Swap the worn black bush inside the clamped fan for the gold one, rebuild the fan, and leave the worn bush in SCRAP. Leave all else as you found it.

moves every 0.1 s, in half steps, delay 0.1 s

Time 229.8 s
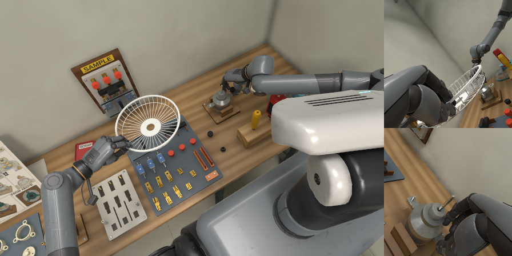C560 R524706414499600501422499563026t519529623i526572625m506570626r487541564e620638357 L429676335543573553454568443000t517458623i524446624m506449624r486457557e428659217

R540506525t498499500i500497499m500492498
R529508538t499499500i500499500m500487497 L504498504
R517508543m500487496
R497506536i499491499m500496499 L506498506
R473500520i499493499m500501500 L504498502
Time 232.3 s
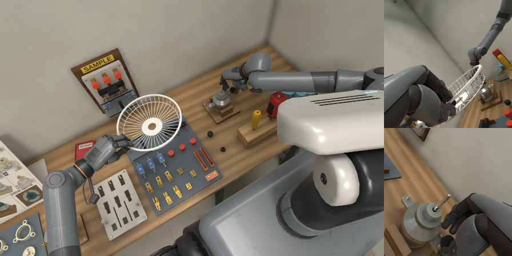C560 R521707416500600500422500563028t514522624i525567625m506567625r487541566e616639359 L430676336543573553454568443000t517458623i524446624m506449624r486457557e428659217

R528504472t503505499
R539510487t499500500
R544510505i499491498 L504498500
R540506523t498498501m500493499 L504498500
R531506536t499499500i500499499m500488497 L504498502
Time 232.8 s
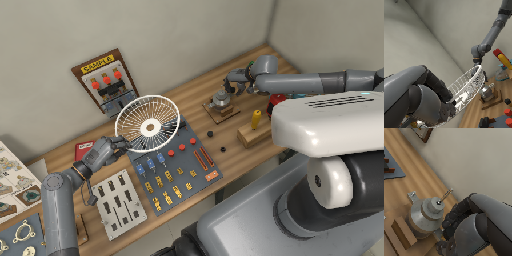C560 R526706415499600501422499562029t518528623i526570625m506576627r487541566e621636356 L429676335543573553454568443000t517458623i524446624m506449624r486457557e428659216

R517506543i499494499m500488497 L506498504
R497506536i499491499m500496499
R475500518i499493499m500501500
R460498501i500499500m500503501
R457498483i500502500e481512510 L494500494
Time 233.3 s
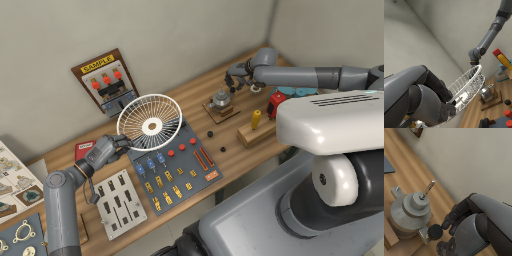C560 R526707423500600500422500563021t517527623i525564624m506565624r487541566e618637359 L430676336543573553454568443000t517458623i524446624m506449624r486457557e428659217

R466498471
R477500456
R488498451t509510500 L498500496
R507498463t508512499
R524504476t502504500
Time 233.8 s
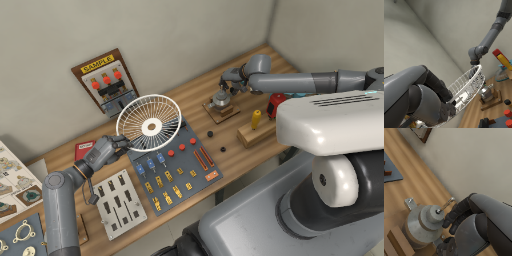C560 R521706415500600501423499563025t517526624i526569625m506566625r487541566e617639359 L430676335543573553454568443000t517458623i524446624m506449624r486457557e428659217

R522508500t499500500i500495500
R514510523t498498500i499491499 L504496500
R506504524 L502498502
R503500510i500499500
R502498504i500501500 L500500502
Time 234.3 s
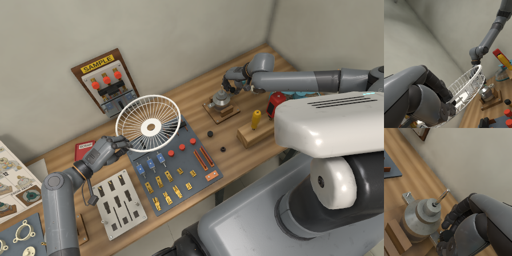C560 R524707417500600500422500563023t517526624i525565624m506567625r487541566e618637358 L429676335543573553454568443000t517458623i524446624m506449624r486457557e428659217

hold
hold
hold
R506500494 L500500498
R513500491t499501500
R524500502
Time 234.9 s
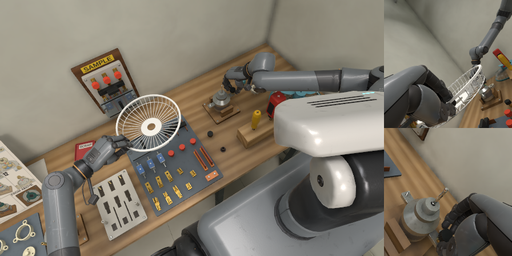C560 R525707417500600500422500563023t517527624i525567625m506567625r487541566e619636358 L429676336543573553454568443000t517458623i524446624m506449624r486457557e428659217

R531502516
R518502529
R494504531t501499500i499492499
R471502518
R460498503i500499500
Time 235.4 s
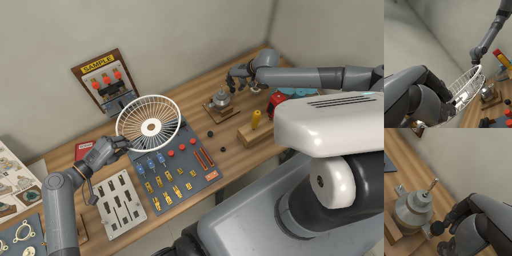C560 R528707422500600500422500563023t516527624i525567625m506567625r487541566e619635358 L430676335543573553454568443000t517458623i524446624m506449624r486457557e428659217

R463498483i500501500
R467498466
R479500456t506506500
R488498451t510510500 L496500496
R507498463t507512499 L494500496
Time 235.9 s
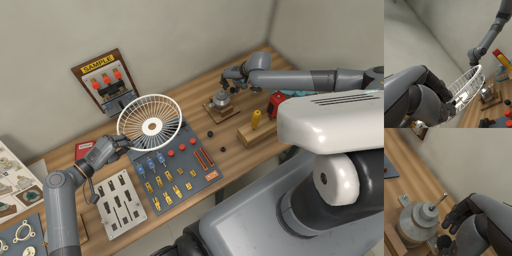C560 R522708418500600500422500563031t513519624i525566625m506567625r487541566e616639359 L430676336543573553454568443000t517458623i524446624m506449624r486457557e428659217

R526506474t501504500
R539510487t499500500
R546510502t498498500i499491499 L504498500
R538506523i500496499
R529506536m500488497 L504498502
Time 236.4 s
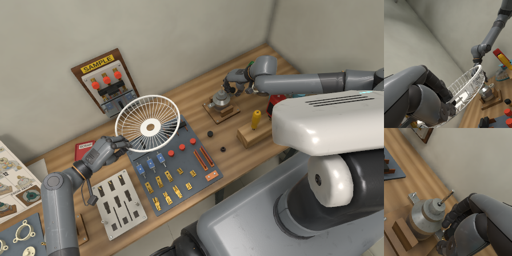C560 R526706414499600501422499562028t518528624i525568625m506576627r487541566e621635356 L429676335543573553454568443000t517458623i524446624m506449624r486457557e428659217

R517508541m500489497
R497506536i499491499m500497499 L506498504
R473502518i499493499m500501500 L504498502
R460498501i500499500 L498500498
R459498483i500502500e481512510 L494500494
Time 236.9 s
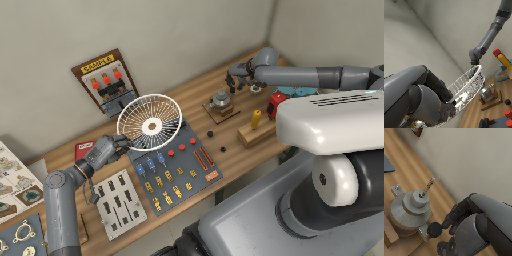C560 R527708423500600500422500563021t517527624i525565624m506565624r487541566e617637359 L430676336543573553454568443000t517458623i524446624m506449624r486457557e428659217

R466498469t501501500m500501501
R477498456
R488498451t510509499 L498500496
R507498465t508511499
R526504472t503505499
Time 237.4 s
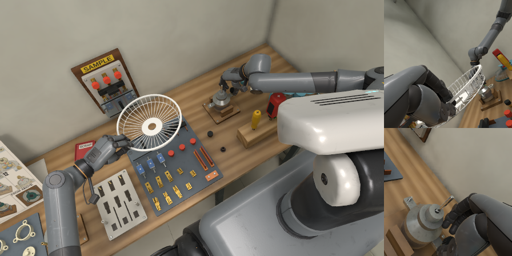C560 R521707416500600501422499563027t516524624i525568625m506567625r487541566e617639359 L430676336543573553454568443000t517458623i524446624m506449624r486457557e428659217

R539508485t499500500
R546510502i499491499m500499499 L504496500
R540508523m500493498
R529506536i500498500m500488497 L504498502
R517508541m500489496
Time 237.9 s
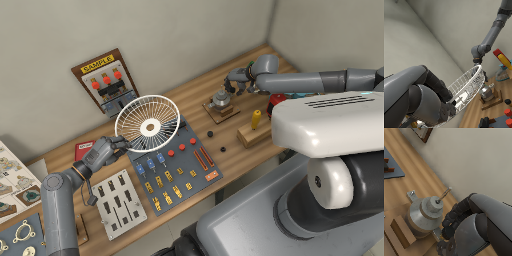C560 R527707416499600501422498562029t517528623i526571625m506574626r487541566e621634357 L429676335543573553454568443000t517458623i524446624m506449624r486457557e428659216

R499508536i499491499m500497499 L506498506
R475502520i499493498m500501500
R458496503i500499499m500503501 L498500498
R456498481i500502500m500502501 L494500494
R466498469
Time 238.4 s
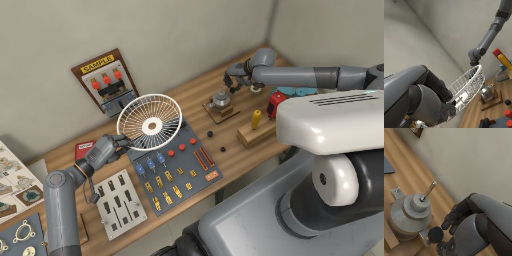C560 R525708423500600500422500563023t516526624i525564624m506566624r487541566e616637360 L430676336543573553454568443000t517458623i524446624m506449624r486457557e428659217

R477500456 L500500496
R488498451t510510500 L498500494
R507498463t508512499
R526504472t503506499
R539510485t499500500
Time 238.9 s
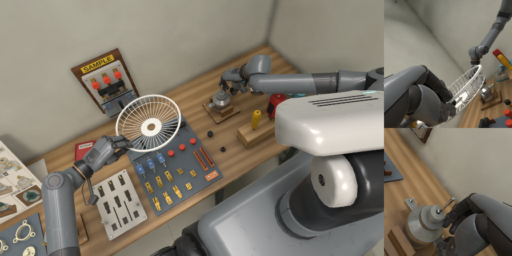C560 R522706415500600502423499563025t518528624i526571625m506567625r487541566e618638358 L429676335543573553454568443000t517458623i524446624m506449624r486457557e428659217

R546510502i499491499 L504498500
R540508523t498497500 L504498500
R529506536t499498500i500499500m500489497 L504498504
R517506541i500495499m500489497
R499506536i499492498m500496499 L506498504
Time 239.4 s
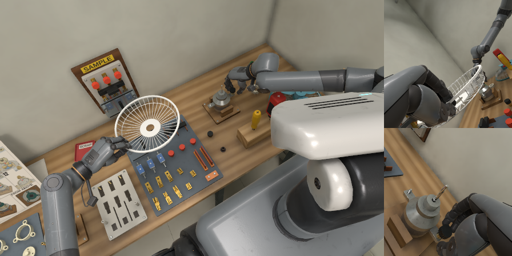C560 R528707418499600501422499562027t517527623i526573626m506568625r487541566e621634357 L429676335543573554454568443000t517458623i524446624m506449624r486457557e428659217

R475502520i499493498m500501500e473510518 L504498502
R460498503i500499500m500502501 L498500498
R457498483i500501501m500502501 L494500494
R466498469i500502501
R477498456t506505500 L500498496
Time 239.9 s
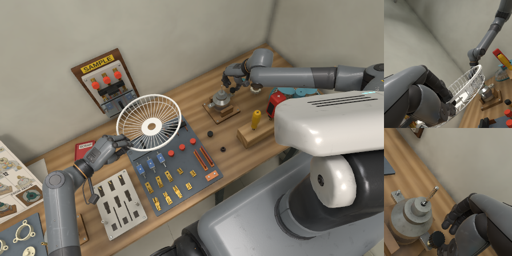C560 R523708422501600500423500563027t512522624i525566624m506566625r487541566e615637360 L430676336543573553454568443000t517458623i524446624m506449624r486457557e428659217

R488500451t510510500
R509498465t507512499
R528506472t502505500 L496500498
R539510485t499500500
R544510501t498498500i499490498 L504498500
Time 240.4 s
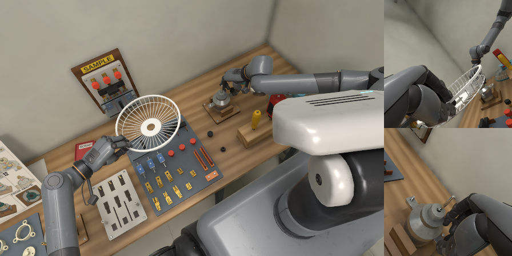C560 R523706414499600502423498563026t519529623i526575626m506568625r487541566e619637357 L429676335543573553454568443000t517458623i524446624m506449624r486457557e428659217

R540508521m500494498
R533508534i500498499m500489497 L504498504
R528506528m500489497
R521506512i499491499m500496499 L506498504
Ri499489498m500501500
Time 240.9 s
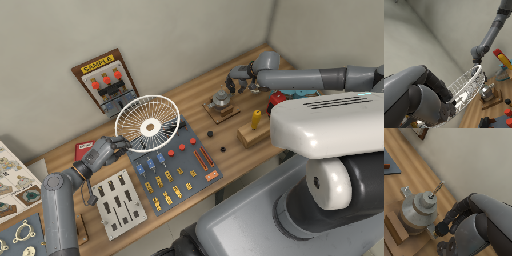C560 R529707419499600500422499562026t517527623i526574625m506566624r487541566e621633357 L429676335543573553454568443000t517458623i524446624m506449624r486457557e428659217

Ri499489498m500502501
R502502494i499488498 L498498496
R498502494i499488498 L498498494
R485502491i499488498
R465502483i499488497 L500498496
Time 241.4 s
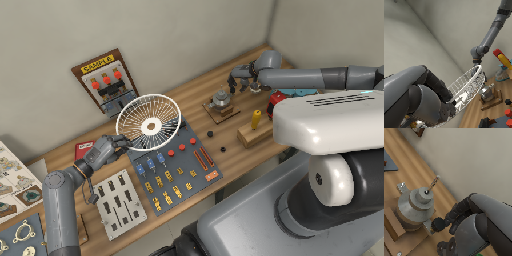C560 R530707420500600501423500563024t517527623i525569625m506567625r487541566e620634357 L430676336543573553454568443000t517458623i524446624m506449624r486457557e428659217

R462502481498480498500
R481502485498450498500
R498500496500434500500
R504498502500432500500i500498500
R506498502500430500500i500499500 L504500502
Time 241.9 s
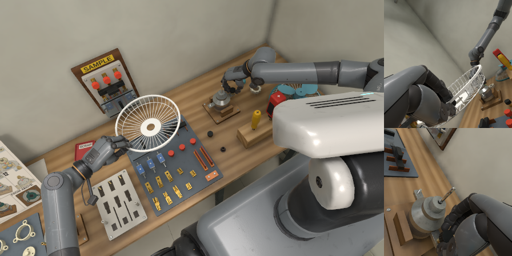C560 R524708418501600500407501537022t517525624i525561623m506567625r487541566e616632362 L429676335543573553454568443000t517458623i524446624m506449624r486457557e428659217

R504498502498430500500i500501500
R500498500498448500500t500502500
R500498498500476500500i500501500
R502500496500494500500
R502500496t500502500i500502501
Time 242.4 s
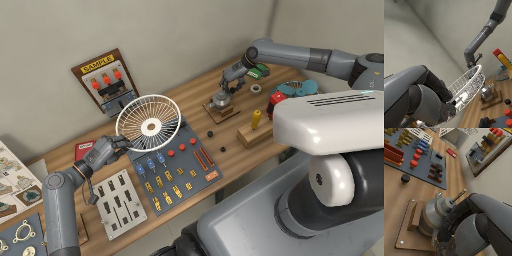C560 R524708418500600500401500488022t517526624i525563624m506567625r487541566e609633366 L429676336543573553454568443000t517458623i524446624m506449624r486457557e428659217

Rt499503500m500499500 L500498498
Rt500501500m500495500
R500502496i500502500
Rm500495500
R502502496t500508498i500498499m500498499
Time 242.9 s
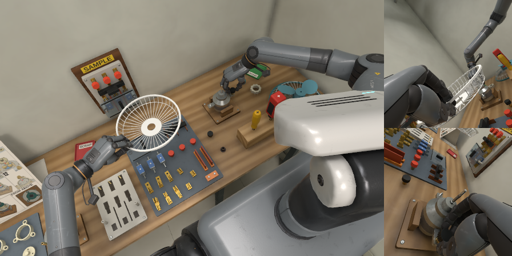C560 R524707418500600500401500488020t517527624i525564624m506563625r487541566e609633366 L430676336543573553454568443000t517458623i524446624m506449624r486457557e428659217

Rt501520494i499492498m500494497r500500498
Rt503530489i499486496m500489494r500500497
Rt504531488i499485495m500487494
R500500496500506500500i499485495r500500497
R498500496500516500500r500500497
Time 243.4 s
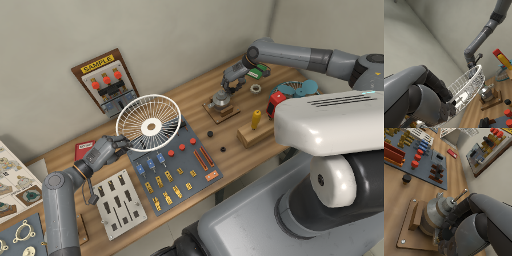C560 R525708418500600500401500488015t516530623i525563624m506561624r487541564e609633365 L430676336543573553454568443000t517458623i524446624m506449624r486457557e428659217

R498500498500522500500
R498500498500524500500r500500497
R498500498500526500500
R498500498500524500500
R498500498500524500500t506530488r500501498
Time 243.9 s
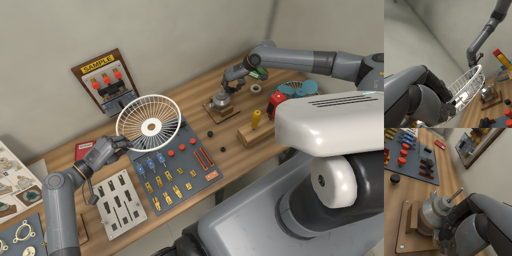C560 R525708418500600500400500507015t515530623i525562624m506560624r487541560e612632364 L430676336543573553454568443000t517458623i524446624m506449624r486457557e428659217

R498500498500526500500
R498500498500524500500
R498500498502524500500t507530488r500501498
R498500498502524500500
R498500498500524502500
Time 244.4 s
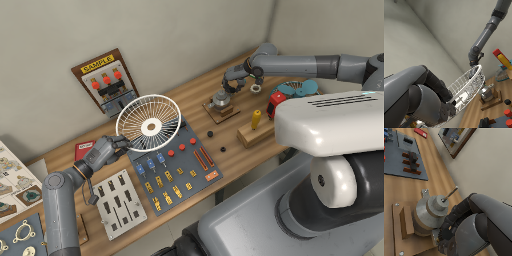C560 R525708418501600500404500529015t516530623i525562624m506560624r487542557e615630362 L430676336543573553454568443000t517458623i524446624m506449624r486457557e428659217

R498500498500526502500
R498500498500526500500
R498500498500524500500e504506496
R496500498500524500500
R496500498500524500500
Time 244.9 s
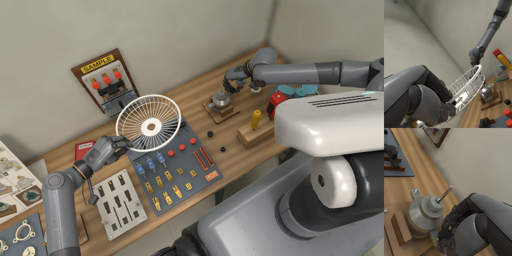C560 R525708418500600500413500550015t516530623i525562624m506560624r486543556e617631361 L430676336543573553454568443000t517458623i524446624m506449624r486457557e428659217

R498500498500524502500
R498500500502524502500
R496500500502524500500
R496500500500518500500
hold
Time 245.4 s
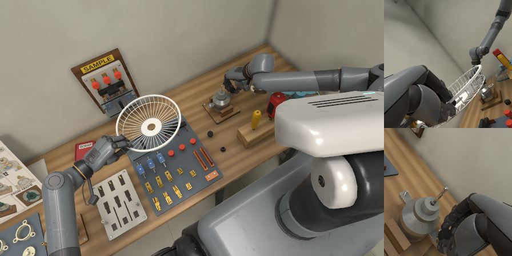C560 R525708418500600500426500568015t517530623i525562624m506560624r486543556e618636359 L430676335543573553454568443000t517458623i524446624m506449624r486457557e428659217

hold
Rt505529489m500489495
Rt502514496i499493498m500495498
R498502498t500499500i500501500m500499500
Rm500501500
R498500498500496500500t500499500i500502500m500502500
R498500498500468500500t501499500i500502500m500503500
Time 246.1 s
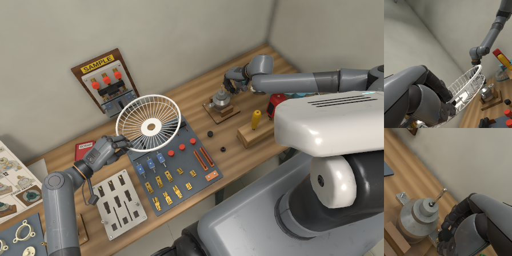C560 R525708418500600500428500570019t516527624i525564624m506561624r486543556e618636359 L430676336543573553454568443000t517458623i524446624m506449624r486457557e428659217

R500500498500438500500t501498500i500503500m500503500e492446523
R502500502500430500500t500496500i500504500m500507500r500499504
R502498504500432500500t500498500m500507500r500497506
R500498502500430500500m500504500r500498508
R498498498498426500500i500501500
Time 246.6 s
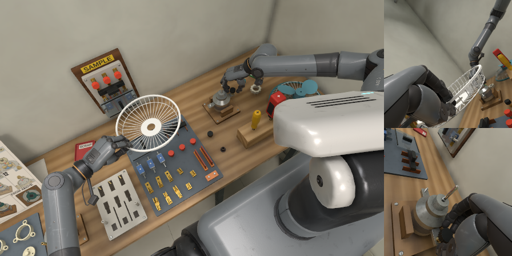C560 R525708418501600501402501521028t517524624i525568624m506569624r487540561e614627364 L429676335543573553454568443000t517458623i524446624m506449624r486457557e428659217

R498498496498442500500r500500504
R498498494498472502500t500501500
Ri500503501r500500502
Ri500504501
R498500494500500498500t500501500
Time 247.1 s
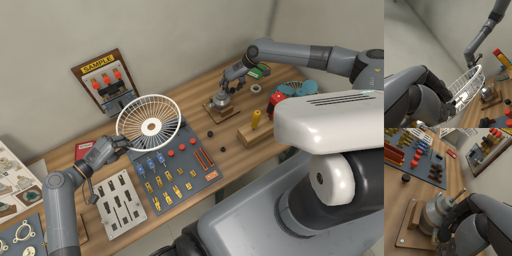C560 R525708418499600500401499488027t517525624i525566624m506569624r487540566e609631367 L430676336543573553454568443000t517458623i524446624m506449624r486457557e428659217

R498502494t500505500i500502500m500495500
Rt500505500m500489500
R499502492t500505500
Rt500500499m500495500
Rt501506498i500499500m500499499
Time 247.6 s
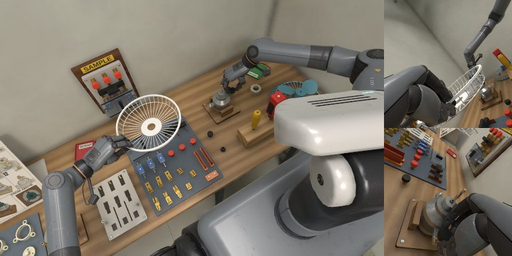C560 R525707418500600500401500488018t517528624i525566624m506561625r487540567e609630367 L430676336543573553454568443000t517458623i524446624m506449624r486457557e428659217

Rt502518494i499493498m500494496r500500497
Rt503529490i499488497m500489494
R498502494500506500500t504530489i499487496m500488494r500500497
R498500494500518500500i499487496r500500497
R498500494500524500500m500488495r500500497
R496500494500526500500r500500497
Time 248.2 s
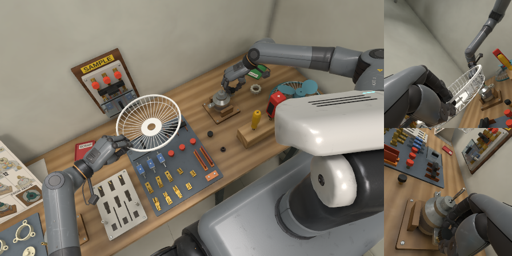C560 R525708418500600500400500497015t515531623i525564624m506560624r487540562e610630366 L430676336543573553454568443000t517458623i524446624m506449624r486457557e428659217

R498502496500526500500r500500497
R498502496500528500500
R498502496500528500500t506529488r500501497
R498502496500526500500
R496502496500526500500
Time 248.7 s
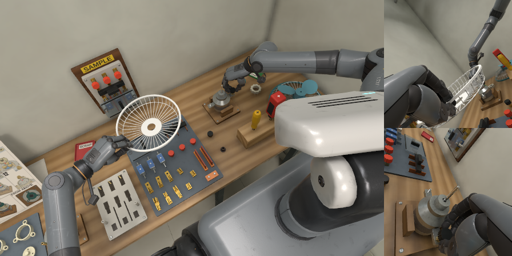C560 R525708418500600500402500522014t515531623i525564624m506560624r487541558e614627364 L430676335543573553454568443000t517458623i524446624m506449624r486457557e428659217

R496502496500526500500m500488494r500501499
R496502496500528500500
R496500496500528500500
R496500496502526502500
R496500498502526502500
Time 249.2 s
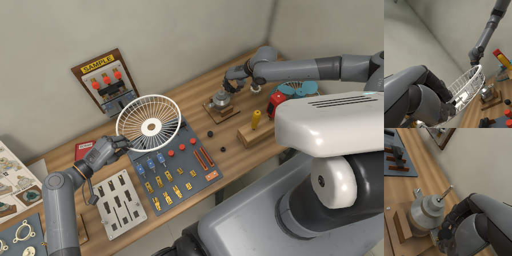C560 R525708418501600500411501545014t515531623i525564624m506560624r487542557e616627363 L430676336543573553454568443000t517458623i524446624m506449624r486457557e428659217

R496500498500526502500
R494500498500526502500t507528488i499487495r500501500
R494500498500528500500
R494500498500528500500
R494500498502520502500e500508498
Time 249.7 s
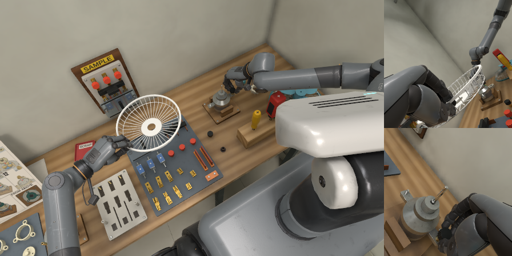C560 R525708418501600500425501566014t517531623i525564624m506559623r486543557e618632360 L430676335543573553454568443000t517458623i524446624m506449624r486457557e428659217

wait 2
Rt505527489i499487496m500490495
Rt502514496i499494498m500495498
R494502498t500499500i500501500m500500501
Rm500501500
R496500496498496500500t500499500i500502500m500502500
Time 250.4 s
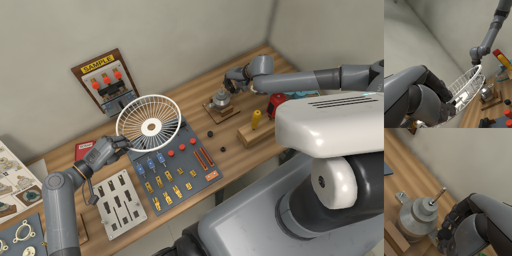C560 R525708418500600501429500570017t517529623i525565624m506559624r486543557e618632360 L430676335543573553454568443000t517458623i524446624m506449624r486457557e428659217

R496500494498472500500t500499500i500502500m500503500
R496500494500446500500t500498500i500503500m500504500
R500500498500436500500t501498499m500503499
R502500500500438500500t501498499i500501500m500502499
R500498500500440500500t500499500i500498500m500501500
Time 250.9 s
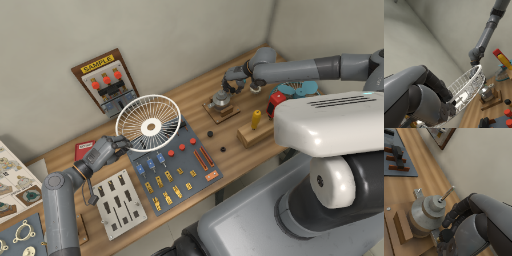C560 R525708418501600500408501538024t517526623i526569624m506564623r486543557e616626363 L429676335543573553454568443000t517458623i524446624m506449624r486457557e428659217

R498498498498446500500t500499500m500503500r500499502
R498498498498468502500t500499501i500500501m500503501r500499505
Rm500503501r500499505
R500500496500498500500r500499504
R500500496i500502500
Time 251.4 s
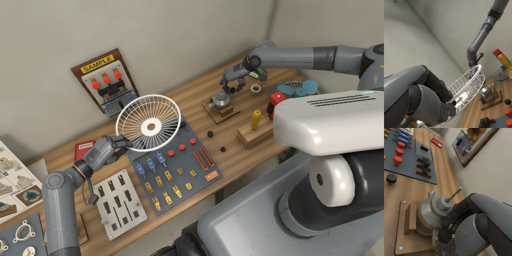C560 R525708418500600500400500509027t517524623i525567624m506568624r487542561e612626366 L430676336543573553454568443000t517458623i524446624m506449624r486457557e428659217

hold
Rt500504500i500497500m500497500r500499504
Rt500505500m500496500
Rt500505500i500497500m500496500
Rt500499500i500496500m500496500
Rt500499500i500496500m500496500
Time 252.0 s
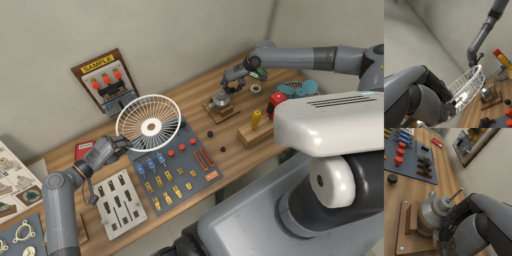C560 R525708418500600500400500508021t517527624i525564624m506565624r487540566e612626366 L430676336543573553454568443000t517458623i524446624m506449624r486457557e428659217

Ri500501500m500496500
Rt500502500i500499500m500499500
Rt502519495i499492497m500494497r500500499
Rt503531489i499485495m500488494r500500497
Rt503529489
Rt503528489i499485495m500487494r500500497
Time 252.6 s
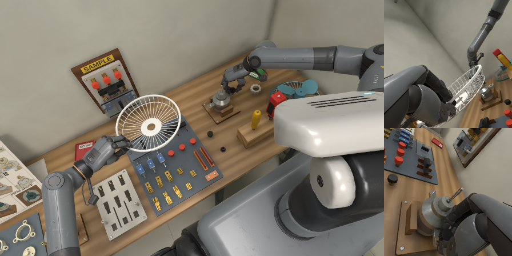C560 R525708418500600500400500508016t517529623i525562624m506561624r487540565e612626366 L430676335543573553454568443000t517458623i524446624m506449624r486457557e428659217

Rt504529489m500486494r500500497
Rt504529488i499484494
Rt504530488r500500497
Rt504531487i499484494m500486493
R500500500500502500500t504532487i499483494m500485493r500501497
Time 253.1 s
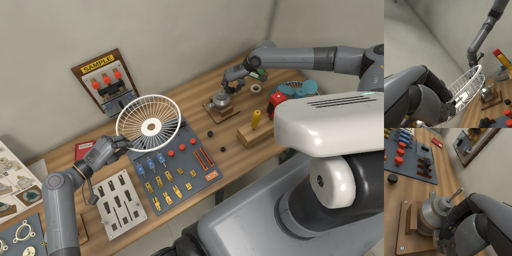C560 R525708418500600500400500508015t517530623i525561624m506561624r487540560e612626366 L430676336543573553454568443000t517458623i524446624m506449624r486457557e428659217

R500500500500512500500t504533486i499483493
R500500500500522498500i499482493m500484492r500501498
R500500502500526498500t505534485r500501499
R500500502500528500500t506535484r500501499e510486495
R500500502500526500500t506536483i498481492m500483491r500501499
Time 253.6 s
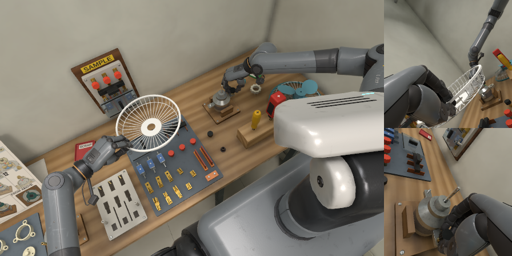C560 R525708417501600500403501525015t516530623i525561624m506561624r487542557e613624365 L429676335543573553454568443000t517458623i524446624m506449624r486457557e428659217

R500500502500526500500t506537482m500482491r500501499
R500500502500526500500t506538482i498480492
R498500500502526500500
R498498502502526500500
R498500502500526502500
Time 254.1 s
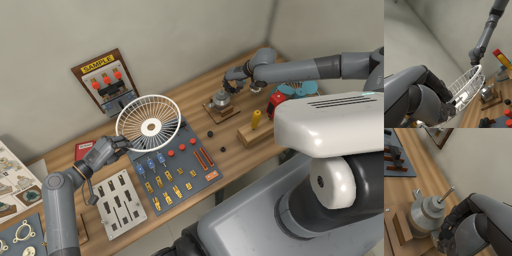C560 R524708417501600500412500548014t516530623i525561624m506561624r486543556e615624364 L430676335543573553454568443000t517458623i524446624m506449624r486457557e428659217

R500500502500528502500
R500498502500528500500
R498498502500526500500
R498498502500522500500
R500498502500512500500
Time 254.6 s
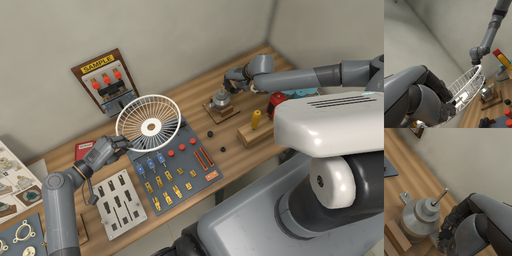C560 R524708418500600500427500568014t516530623i525561624m506560624r486543556e617629361 L430676335543573553454568443000t517458623i524446624m506449624r486457557e428659217

hold
hold
R506498496500490500500t504526490i499487495m500488494
R515498493500480500500t501506499i500497499m500497499
R528498502500484498500t500499500i500500499m500500499
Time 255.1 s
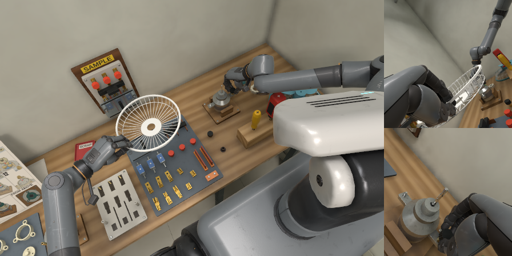C560 R525708417499600500424499565016t517531623i525563625m506562625r486543556e618628361 L429677336543573553454568443000t517458623i524446624m506449624r486457557e428659217

R537500513t499497500i500499499m500500499
R524502526t499496500i500498499m500500499 L504496498
R500502528t499496500i500495499m500503500
R475502518t500496500i500497499m500504500
R460502503r500499503
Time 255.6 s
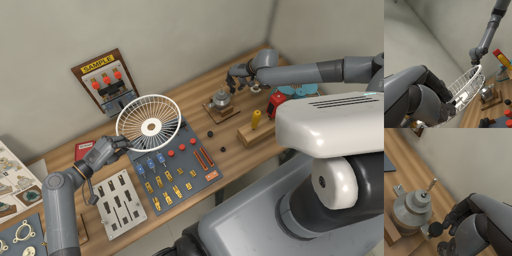C560 R528707422500600500422500563021t516527623i525565625m506564624r486543556e617627362 L430676336543573553454568443000t517458623i524446624m506449624r486457557e428659217

R459500483t501499500i500501500m500502501r500499505
R467498468t501502500r500499505
R479498456t505506500r500499505e502504498 L500498496
R490498451t509509500r500499503e515494491
R509498465t508511500
